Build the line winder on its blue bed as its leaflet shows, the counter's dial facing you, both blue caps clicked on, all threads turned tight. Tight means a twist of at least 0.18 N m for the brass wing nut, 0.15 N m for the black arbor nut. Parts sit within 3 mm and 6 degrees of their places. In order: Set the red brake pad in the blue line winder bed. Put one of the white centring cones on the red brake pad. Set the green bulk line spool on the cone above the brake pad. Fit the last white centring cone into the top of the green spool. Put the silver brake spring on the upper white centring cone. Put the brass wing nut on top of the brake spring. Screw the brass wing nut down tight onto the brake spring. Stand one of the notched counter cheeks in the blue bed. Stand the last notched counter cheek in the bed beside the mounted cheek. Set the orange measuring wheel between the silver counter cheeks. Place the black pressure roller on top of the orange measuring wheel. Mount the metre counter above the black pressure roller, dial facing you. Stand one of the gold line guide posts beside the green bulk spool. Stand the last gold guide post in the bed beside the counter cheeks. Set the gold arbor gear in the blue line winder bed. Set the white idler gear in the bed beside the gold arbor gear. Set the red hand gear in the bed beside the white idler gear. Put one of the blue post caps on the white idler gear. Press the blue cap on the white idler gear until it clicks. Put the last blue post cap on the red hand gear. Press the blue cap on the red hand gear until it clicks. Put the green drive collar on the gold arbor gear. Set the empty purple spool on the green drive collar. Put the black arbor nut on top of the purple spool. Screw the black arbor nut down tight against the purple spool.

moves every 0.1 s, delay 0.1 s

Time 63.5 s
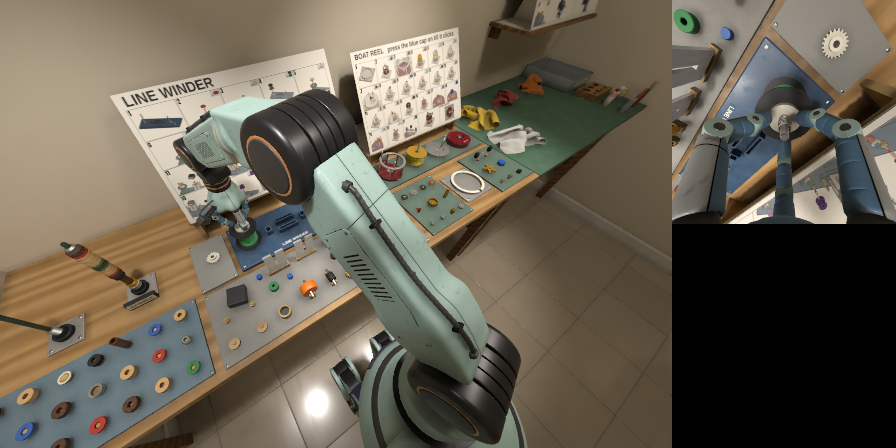C553 R430638356500600500433500575036t500474646i522513646m478513646e493541307

Rm499501500
hold
R500494500
R500483500
R504476502
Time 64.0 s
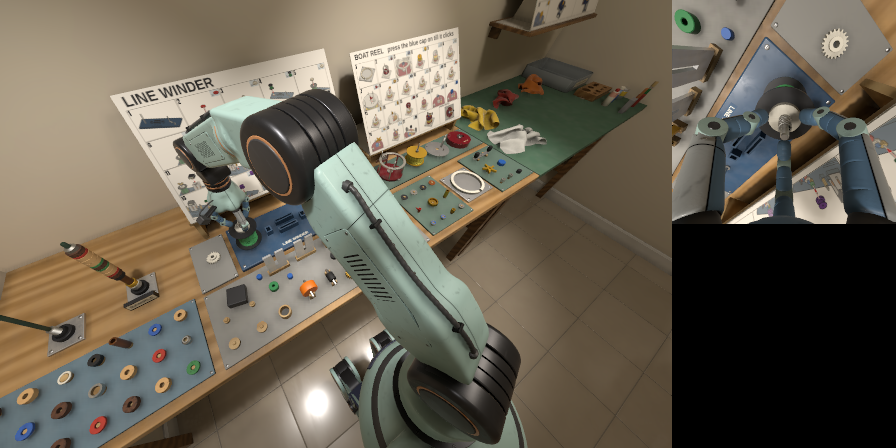C553 R430637356500600500433500575041t500471646i525514646m475515647e493540307

R513478506500499500500
R527484514500498500500
R543490522500497500500
R554495529500496500500
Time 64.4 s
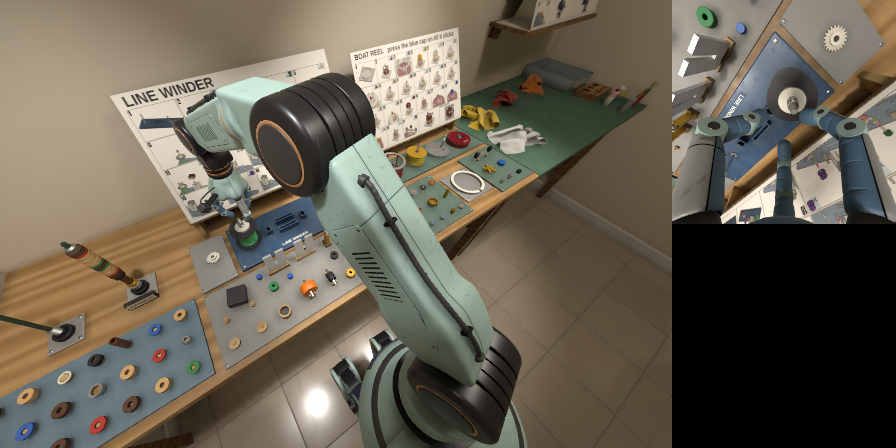C553 R436628359499600500432500574041t500471646i525514646m475515646e498535306

R556499532500496500500
R556502534500496500500
R556504535500496499500
R554506536500496499500
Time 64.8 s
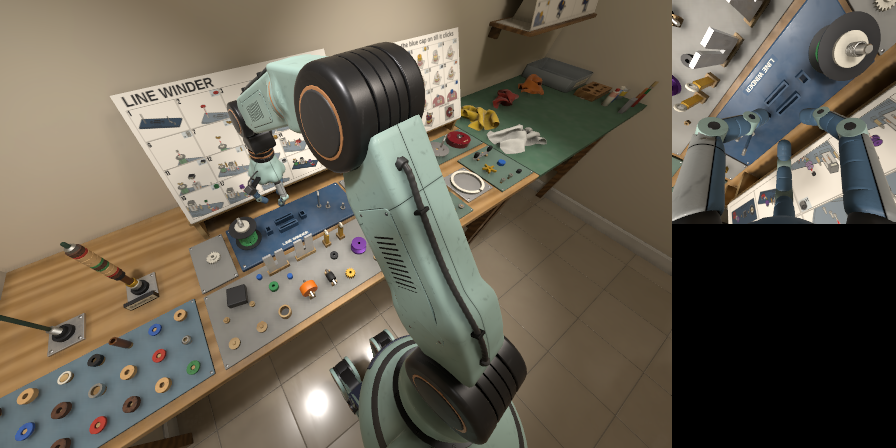C553 R460628373499600500428499569041t500471646i525514646m475515646e509530309

R553508537500496499500
R552509540501496500500
R550510540501496500500
R549511541500497499500
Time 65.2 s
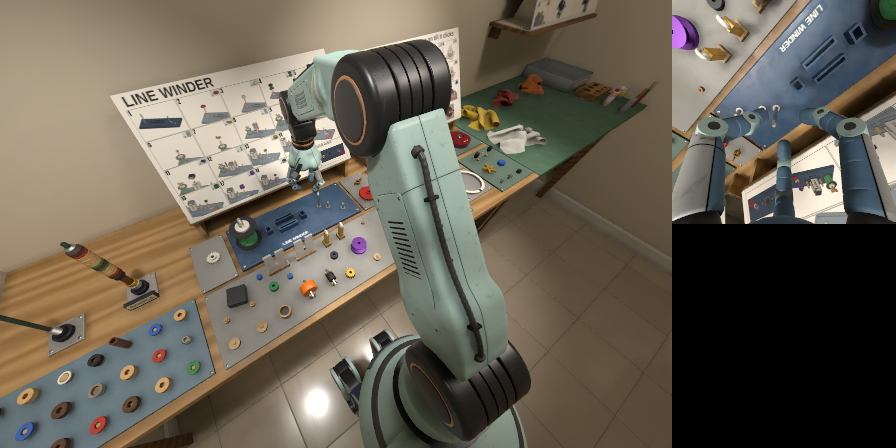C553 R480630387499600500424500565041t500471646i525514646m475515646e518533317

R548512542500497499500
R547515543501496500500
R545517543501496500500
R543520544501496499500
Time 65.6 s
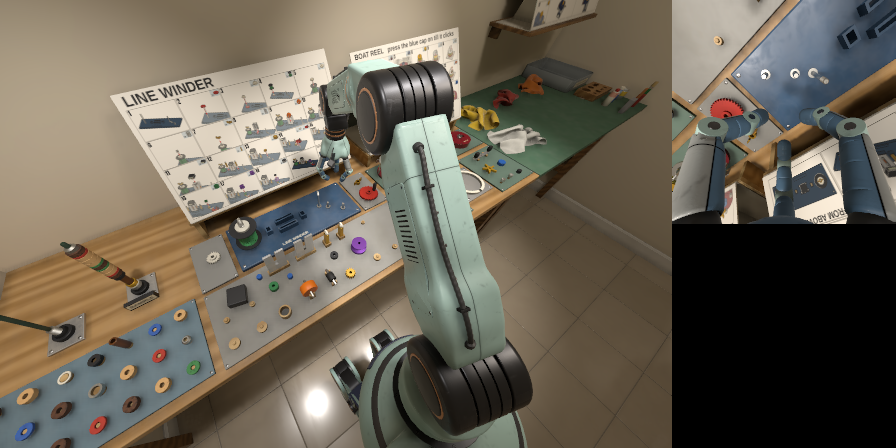C553 R505636407499600500420499560041t500471646i525514646m475515646e525542329

R541525544501497499500
R534529537501497500500
R523533526
R512532515501499500500
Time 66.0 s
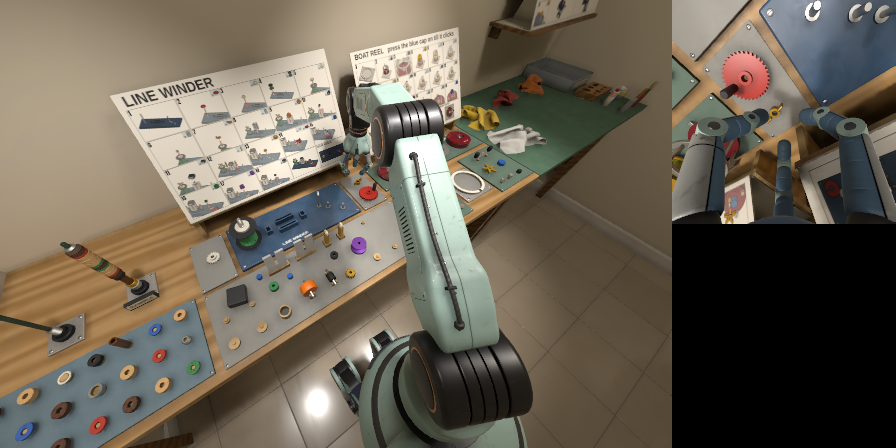C553 R522646425499600500417499556041t500471646i525514646m475515646e533560342

R505528506
R500519501
hold
R499501500
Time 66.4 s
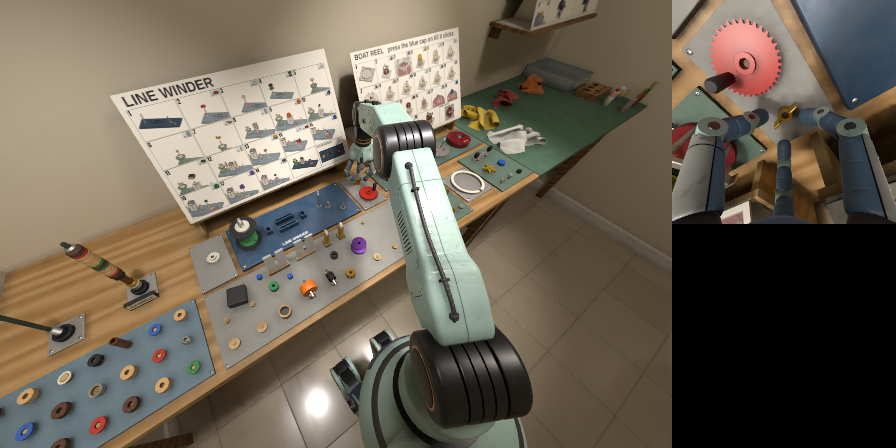C553 R526658429499600500417499555041t500471646i525514646m475515646e534570346

hold
R500500500
R500503500t500504500i496498500m504497500
R499509500
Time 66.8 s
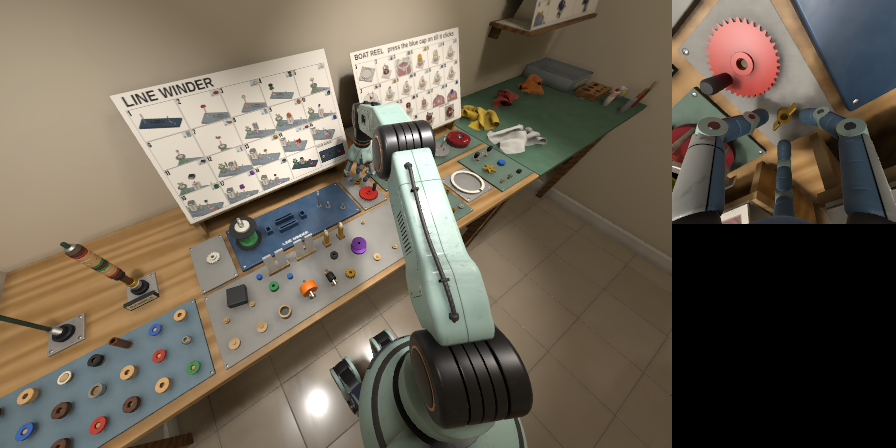C553 R525658429499600500417499555041t500471646i525514646m475515646e534570346

R499513500t500504500i496498500m504497500
R499513500500501499500t500504500i496497500m504498500
R500510499t500504500i496497500m504498500
R500505500500500500500t500504500i496497500m504498500
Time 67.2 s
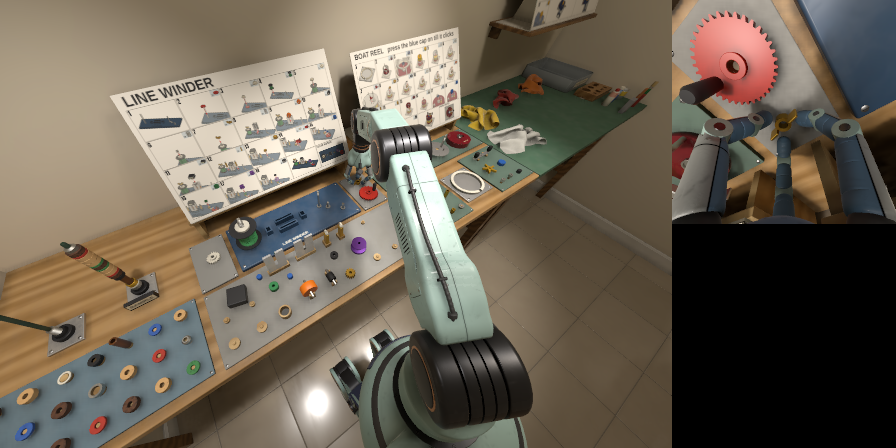C553 R525664429500600500417500556029t500477646i520511647m480511647e534572347

R500502500t500504500i496498500m504498500
Rt500504500i496498500m504498500
Rt500504500i496498500m504497500
Rt500504500i496497500m504497500
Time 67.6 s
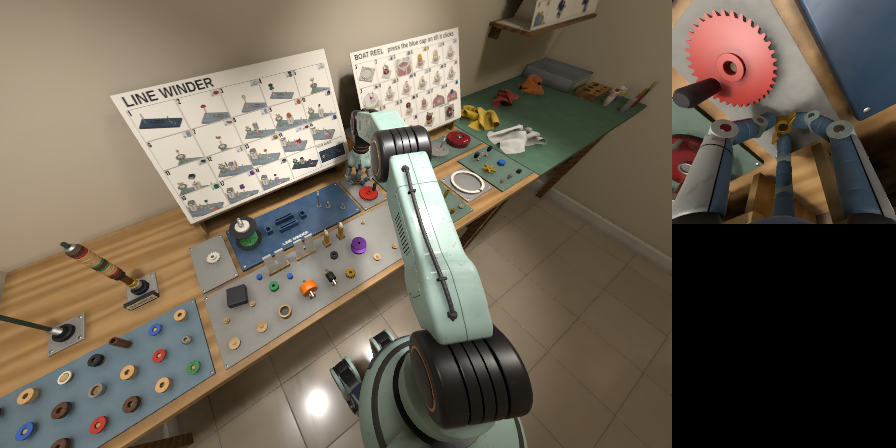C553 R525664429500600500417499556020t500482646i516509647m485509647e534573347

Rt500499500i495497500m504497500
Rt500501499i498499499m502499499
Rt500506497i492495496m507496496
Rt500512495i487492492m513494492
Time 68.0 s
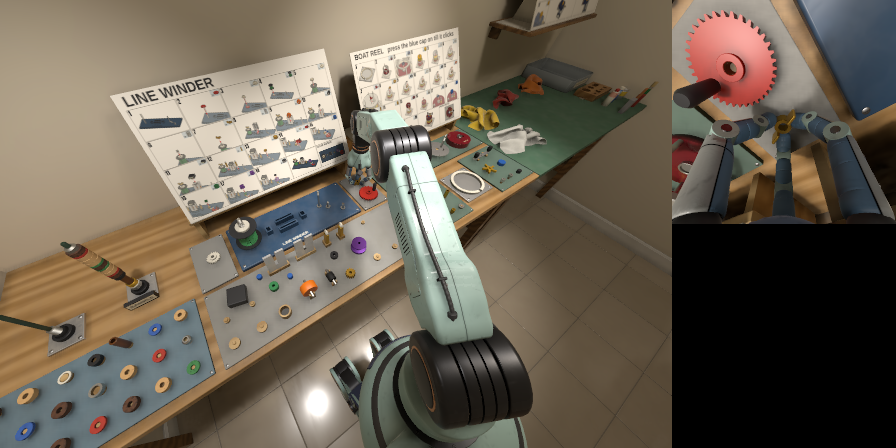C553 R525664429499600500417499556017t500482647i514508647m487507647e534573347

Rt500514493i484490490m515492490
R501493500t500513494m514492491
R500479500
R499465500m513492492
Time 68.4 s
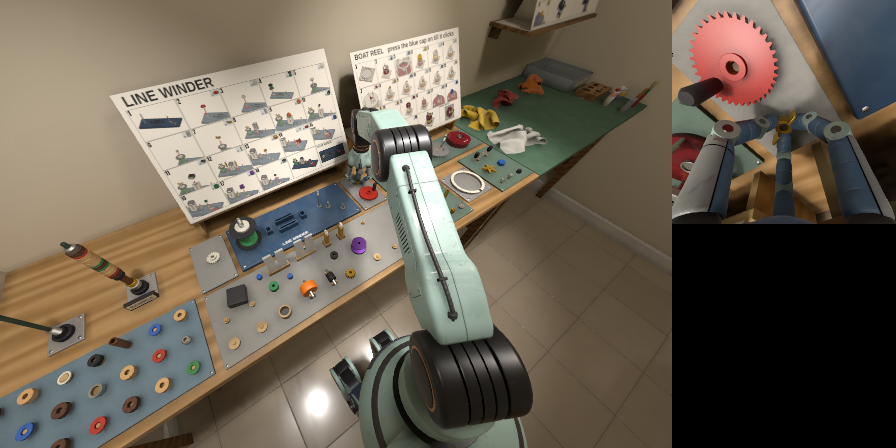C553 R525662428500600500417499556014t500484646i513508646m489507645e534572346

R497459498500498500500
R489459492500493500500
R477465482500486500500
R468470475499480500500
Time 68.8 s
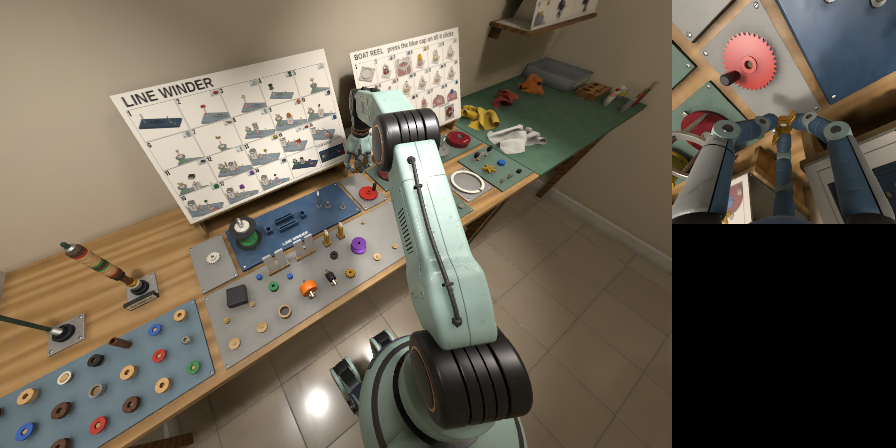C553 R522645426499600501413499550014t500484646i513508646m488507645e533563343

R463476471499477500500
R461481470500476500500
R460483470500475500500
R461485470499475500500
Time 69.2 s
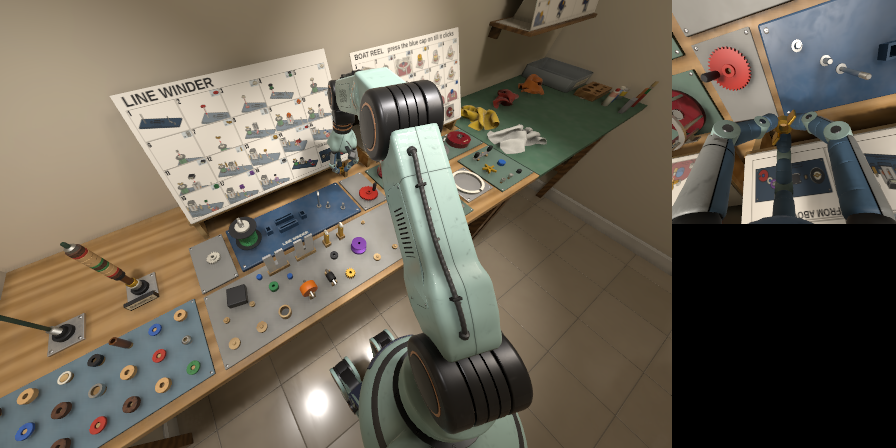C553 R506636414500600501402499517014t500484646i513508646m488507645e526548334

R460487470499475500500
R461488469499475500500
R461489469500475500500
R460490469500475500500i485489491m513492493
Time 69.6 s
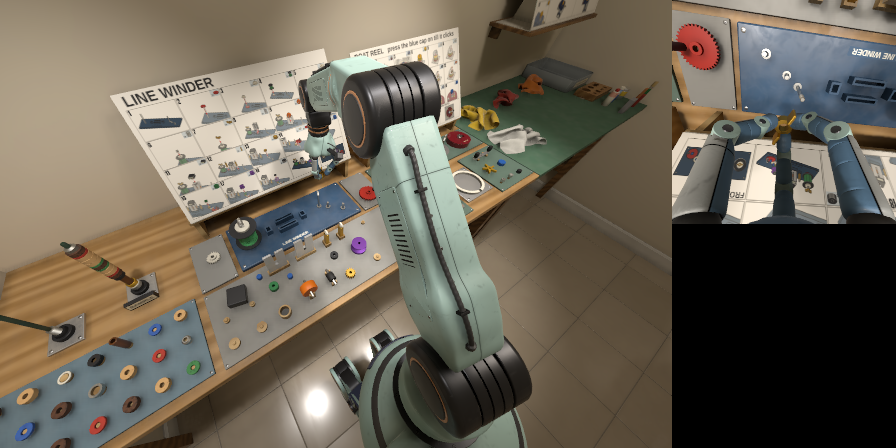C553 R490631402500600500401500484014t500484646i513508646m488507645e519540325

R459491469499475500500
R459492470499475500500
R460494469499475501500
R460494469500475501500
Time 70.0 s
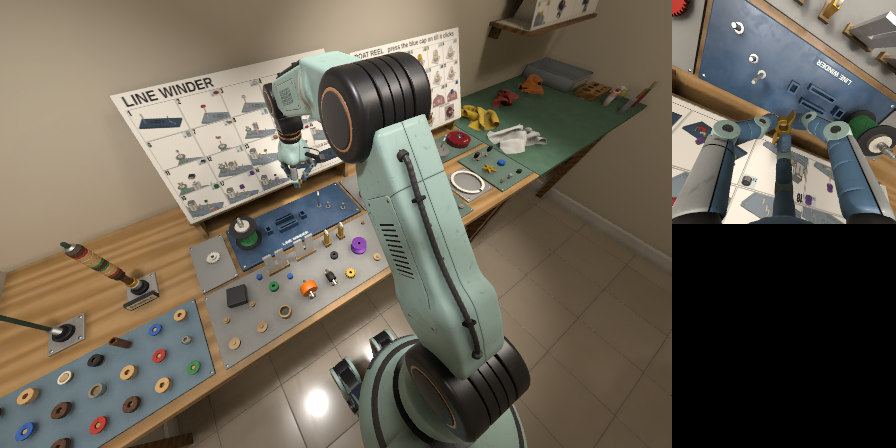C553 R471626387500600500417500444014t500484646i513508646m488507646e513535317

R460494469500474500500
R460495469499474500500
R459496469499475501500
R459498469500475501500
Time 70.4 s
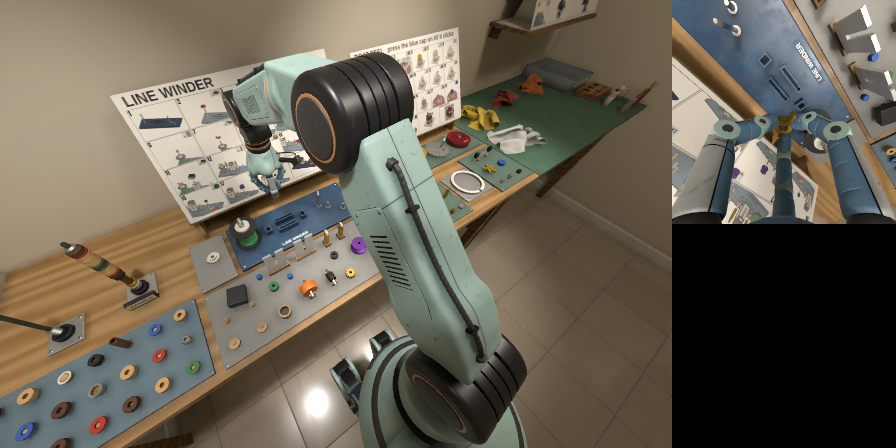C553 R453624374500600500444500417014t500484646i513508646m488507646e506533311

R459500468500474500500
R461503469500475500500
R464506473500478500500
R472510480499483501500
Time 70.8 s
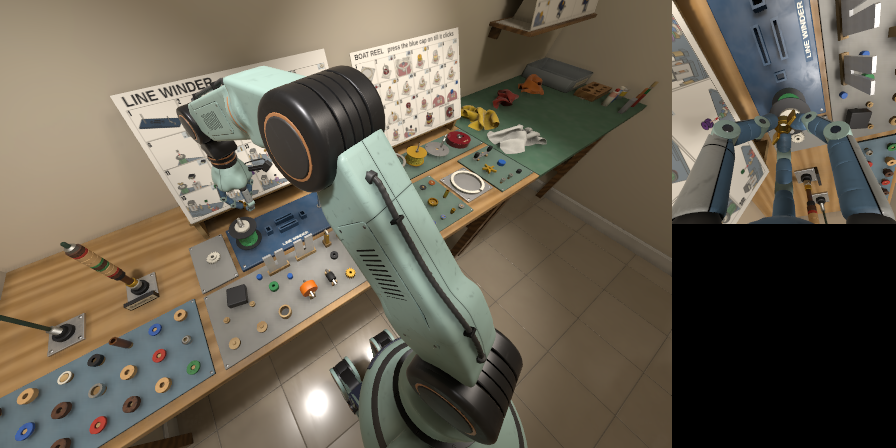C553 R436625360500600500479500402014t500484646i513508646m488507646e499535306

R485514489499491501500
R495513496500496501500i486488491m512491493
R499506499500499500500
hold
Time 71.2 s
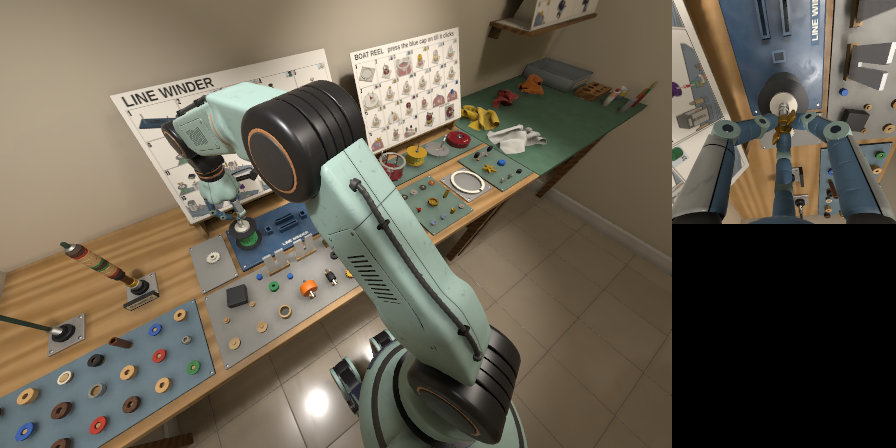C553 R430630356500600500492500400014t500483646i513507646m488506646e494538305

hold
hold
R501501500
R502502501
R502503501
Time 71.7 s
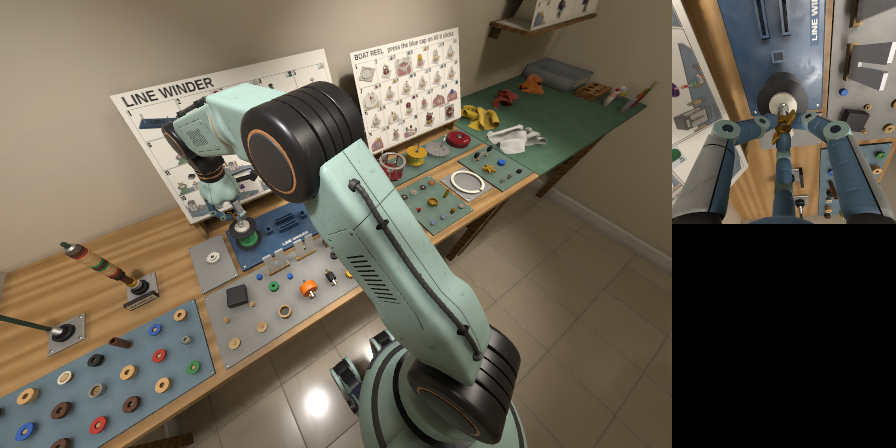C553 R430630356500600500491500400014t500483646i514507646m488506646e494538305

R501504501
R500506500
R500506500
R500506500
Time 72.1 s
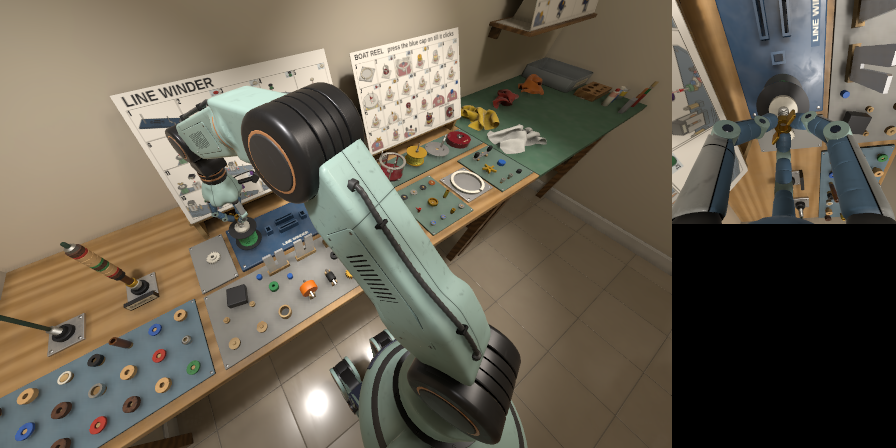C553 R430632356500600500491500400014t500483646i514507646m488506646e494538306

R500506500
R500504500
R501502500
hold
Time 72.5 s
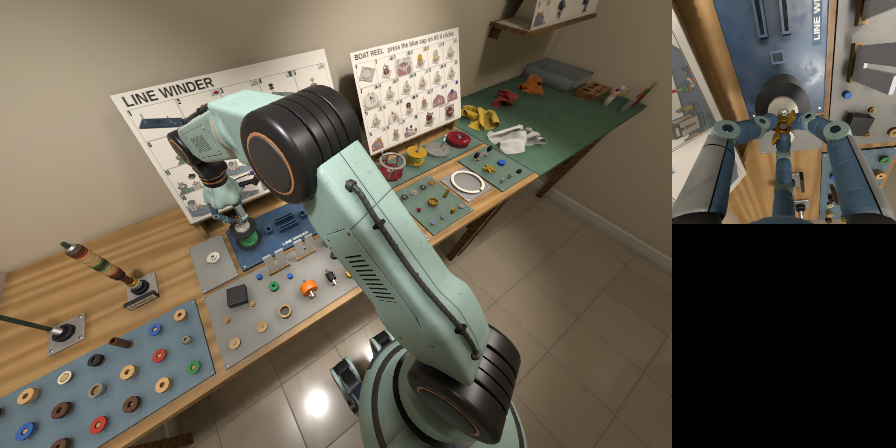C553 R430634356500600500491500400014t500483646i513507646m488506646e493539306

R500500500
hold
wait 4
R501500501500524500500
R501500500500548500500
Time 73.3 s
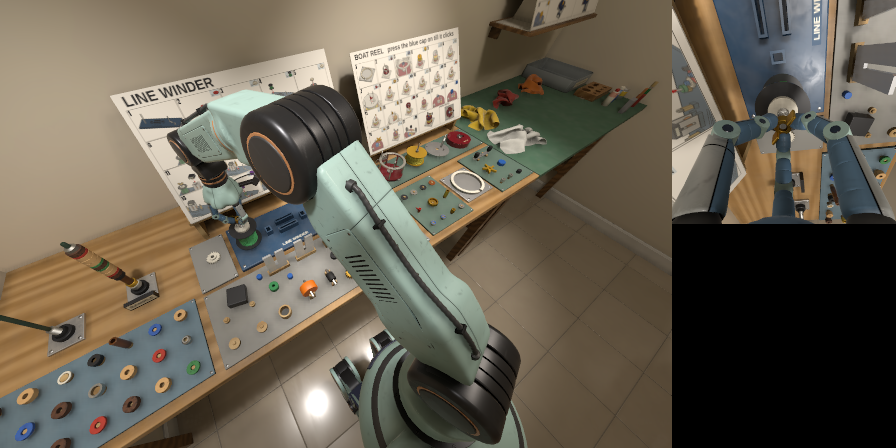C553 R430634356500600500487500401014t500483646i513507646m488506646e493539306

R500500500500558500500
R500500500500558500500
R500500500500559500500
R500500500500560500500
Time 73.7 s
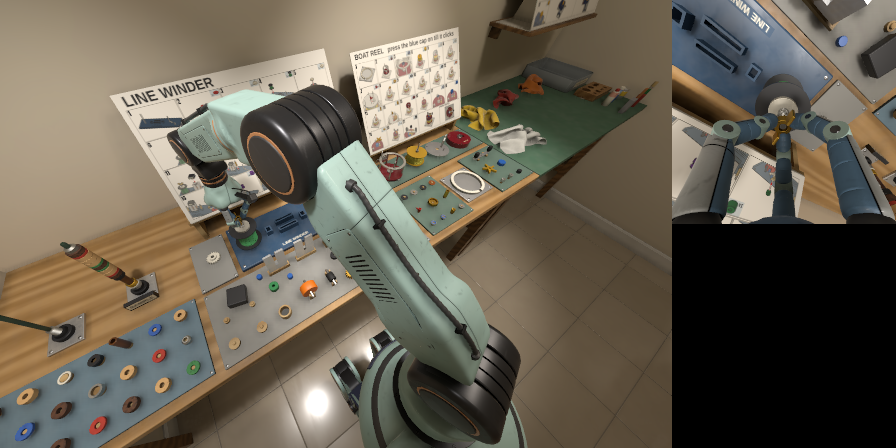C553 R430634356499600500424499435014t500483646i513507646m488506646e493539306

R500500499500559500500
R500500499500558500500
R500500499500559500500
R500500499500558500500
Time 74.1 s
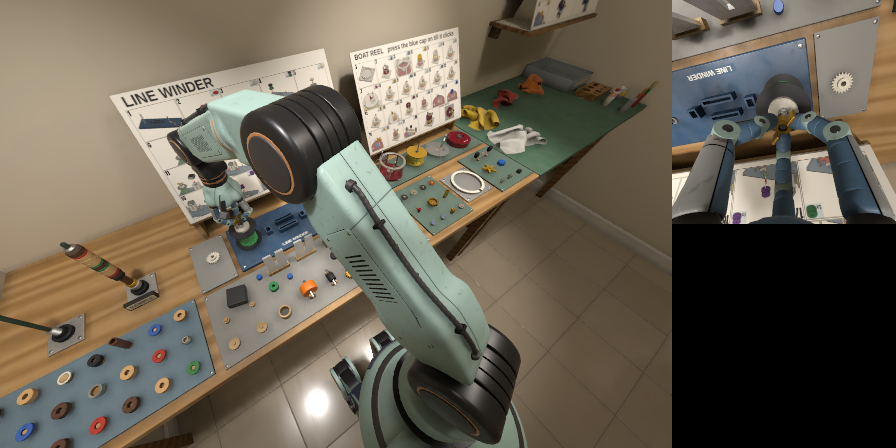C553 R430634356499600500404499528014t500483646i513507646m488506646e493539306

R499500499500559500500
R499500499500555500500
R499500499500535501500
R499500499500513501500
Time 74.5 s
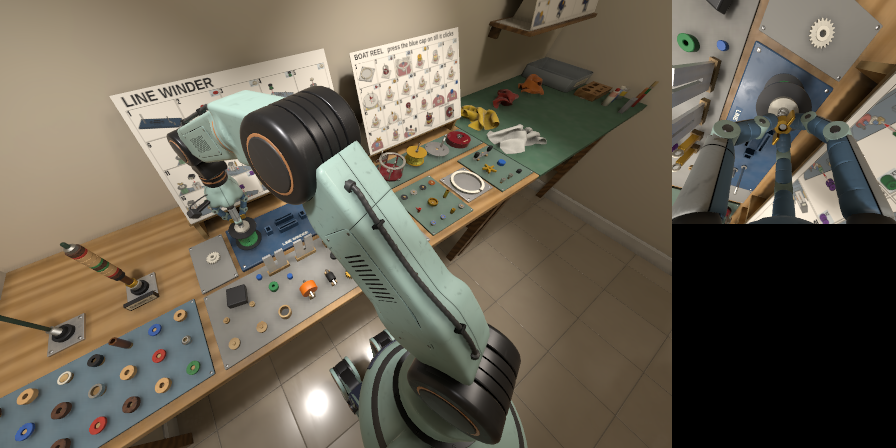C553 R430634357500600500454500589014t500483646i513507646m488506646e493540306

hold
hold
R500500500500500500500
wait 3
Rt500512495i489490493m510492494
Rt500505498i495496498m504497498
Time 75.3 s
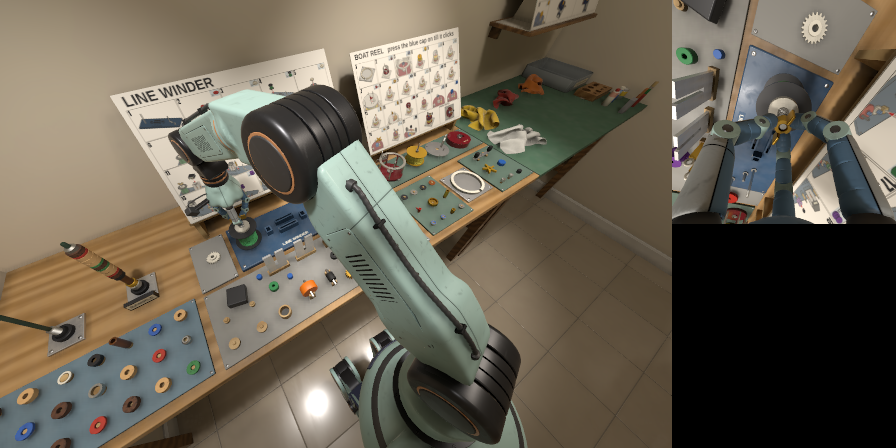C553 R430634357499600500458499591014t500483646i514507646m488506646e493539306

Rt500499500i501500500m499500500
Rt500497500i502501500m498501500
Rt500496500i504502500m496502500
Rt500486500i513508500m486509500
Rt500483500i517510500m481511500
Rt500488500i513508500m486509500
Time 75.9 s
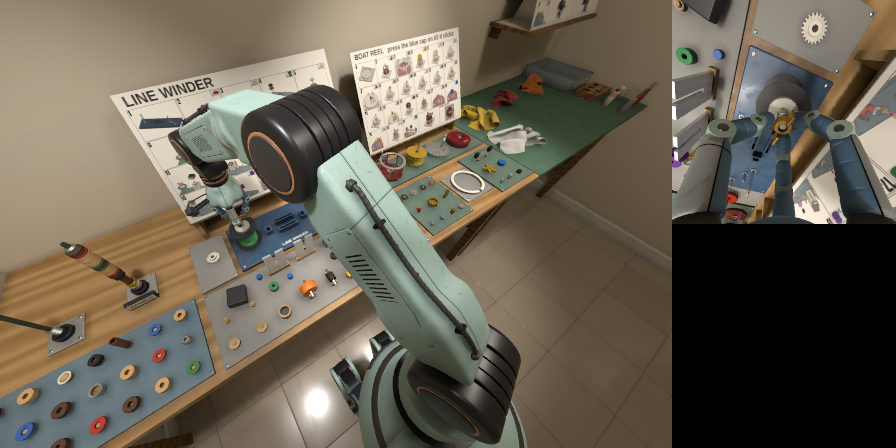C553 R430634357499600500458499591022t500479647i516509647m485508646e493539306

hold
Rt500499500
hold
R498497503
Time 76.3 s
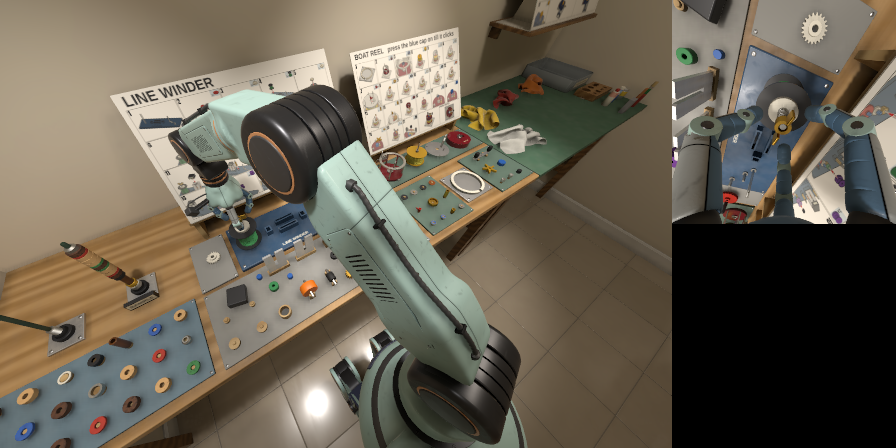C553 R430634357499600500458499591055t500465647i531518647m469518647e493539306

R495494506500499500500
R484495506500495500500
R473498504499489500500
R472501510500486500500
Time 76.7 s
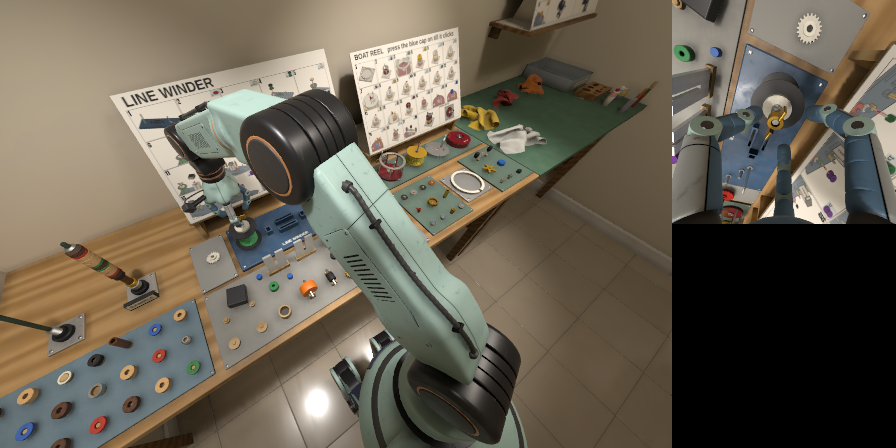C553 R427632359499600500456499590056t500464647i531518647m469518647e491542307

R480501520500486500500
R496500524500486500500
R511501522500486501500
R521500510500486501500
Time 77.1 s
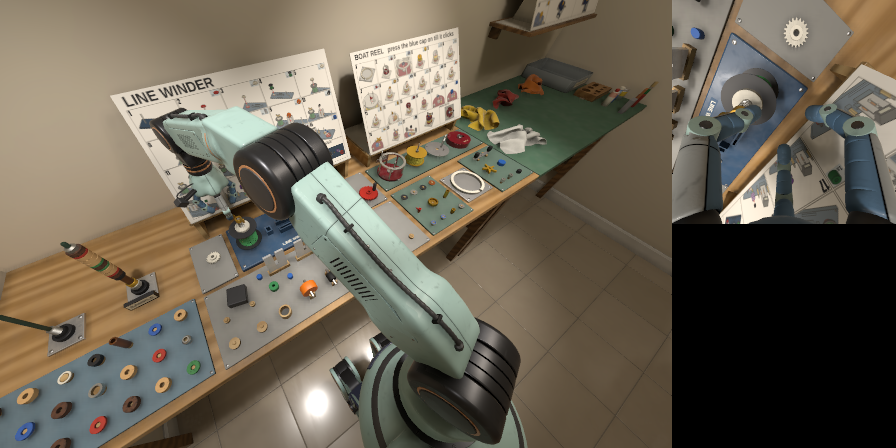C553 R419632365500600500438500578057t500462647i531518647m469518647e486553312

R525500496501486500500
R520500481501486500500
R509500470500486500500
R493500469500486499500
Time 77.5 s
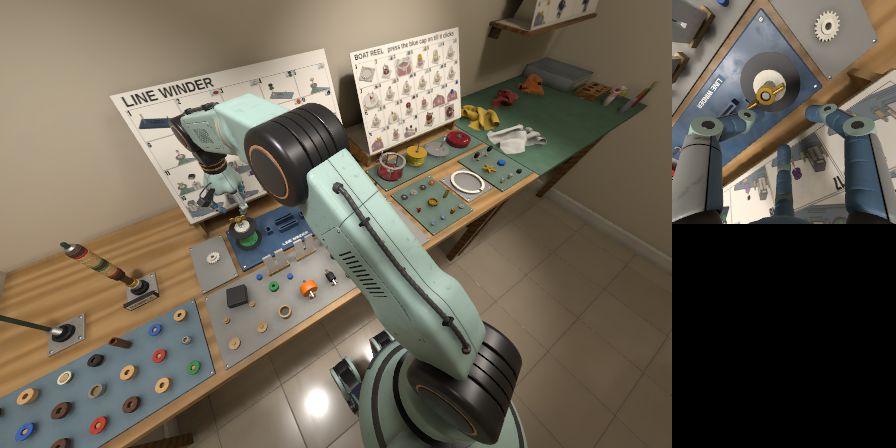C553 R428632365499600500423499563055t500466646i531518647m469518647e491545310

R478500475500486499500
R471501489499487500500t500498500
R470501503499487500500
R480501516500486500500
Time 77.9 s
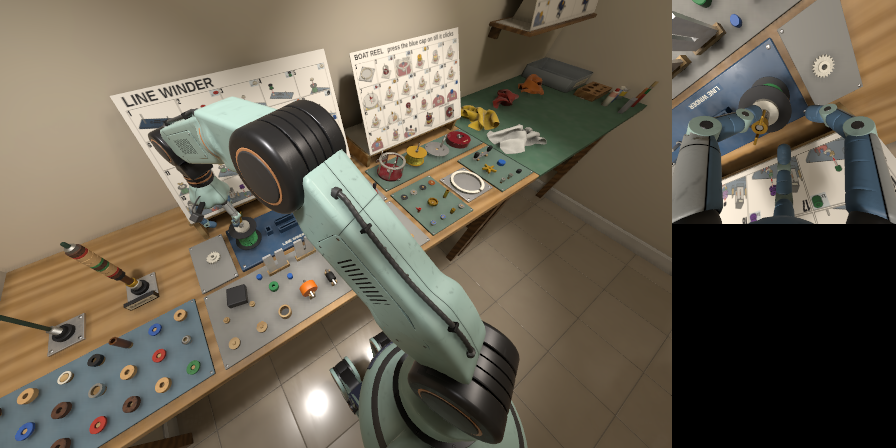C553 R421632355500600500411500546057t500463647i531518647m469518647e488544306

R493501524500486501500
R509500521500486501500t500503500
R522500513500486500500
R527500498500486500500t500501500
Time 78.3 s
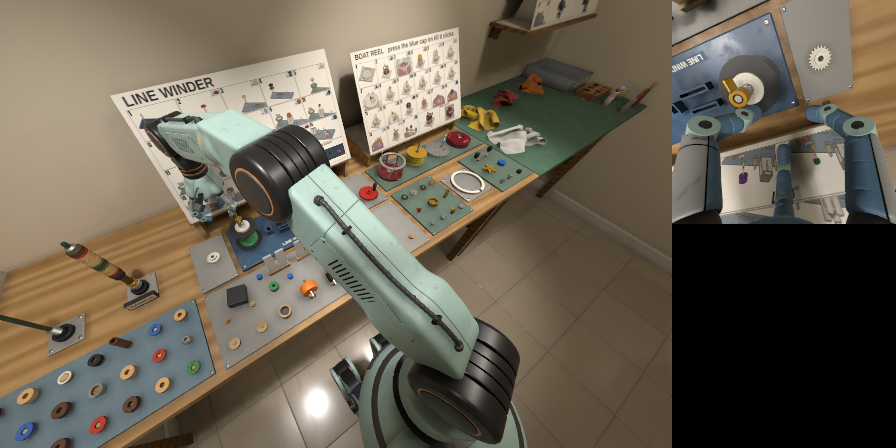C553 R417633362499600500404500526056t500464646i531518647m469518647e485553310

R525500483500486500500
R514500472501486500500t500498500
R500500467500486500500
R485500472500486500500t500497501
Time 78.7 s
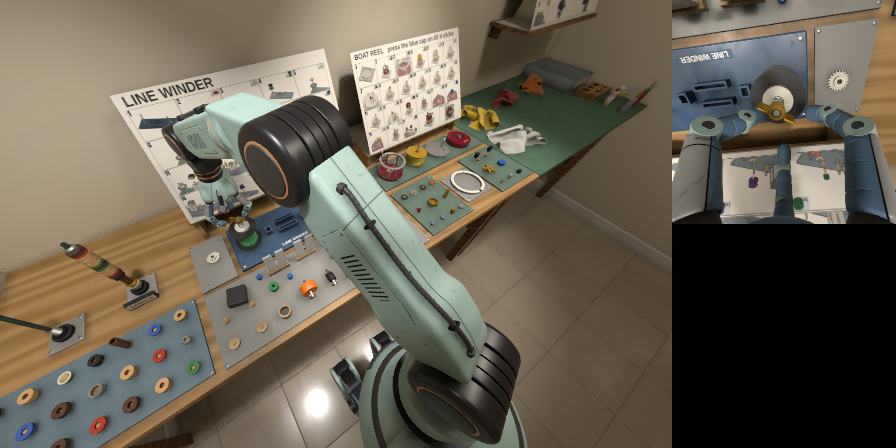C553 R426633357499600500400499506055t500466646i531518647m469518647e491541306

R474500483500486500500
R473501499500486500500
R478501514500486500500
R492501522500487500500t500503499
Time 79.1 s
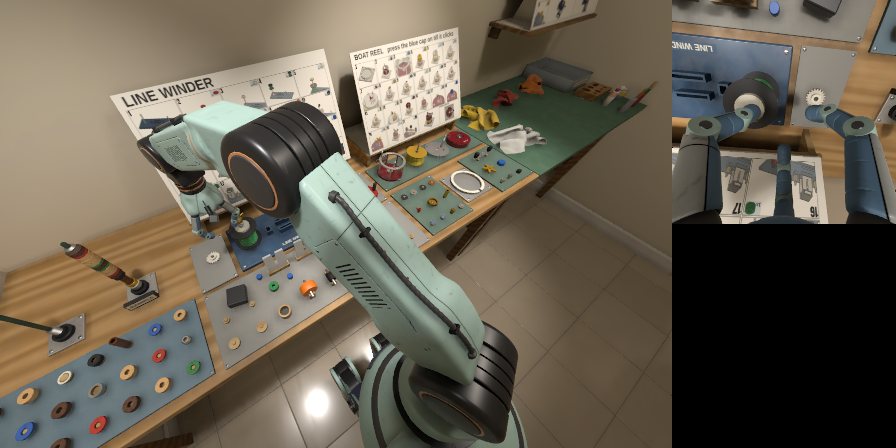C553 R418633350499600500401499484058t500461647i531518647m469518647e487544304

R507501524500486500500t500503499
R521500515500486500500
R530500503500486500500
R528500486500486500500
